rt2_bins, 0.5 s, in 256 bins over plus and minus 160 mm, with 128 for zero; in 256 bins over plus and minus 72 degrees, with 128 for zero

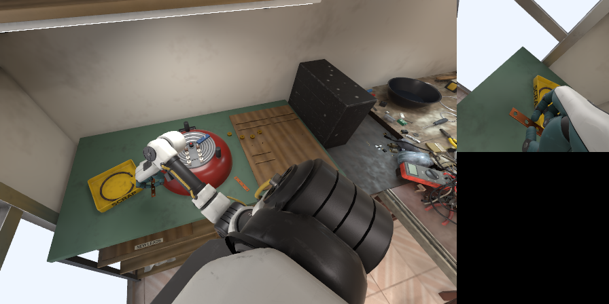R 480 -154 94, 3 4 -100, 56 83 5, 3, tips 18 33 107, 18 58 108, 7 45 63, -10 42 56, -22 42 51. Base. Head -51 51. Camera 39 -62 732, 40 -49 -78, -78 -63 0

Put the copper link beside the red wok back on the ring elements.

0 125 66 183 126 130 128 255 128 128 128 128 128 128 128 128 128 128 128 128 128 128 128 128 128 128 128 128
